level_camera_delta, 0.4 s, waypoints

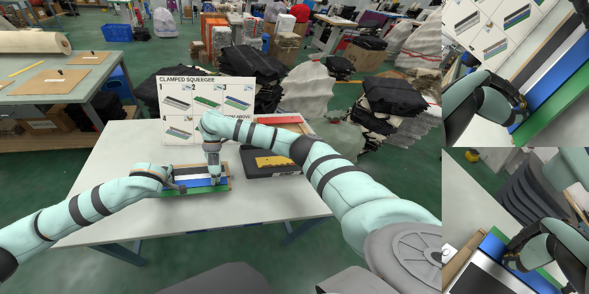R 2 506 309, 0 100 0, 4 0 -100, 13, tips 12 26 105, 17 51 105, 3 52 105. L -155 507 289, 0 100 -1, 10 -1 -99, 14, tips 14 -26 104, 18 -53 105, 4 -53 105. Base. Camera 564, 3 73 68, 100 -4 0

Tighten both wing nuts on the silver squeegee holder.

R500500497500569500487t504523490i500487494m500494497 L500500501500570500486t501475490i499517494m500508497 B500500500
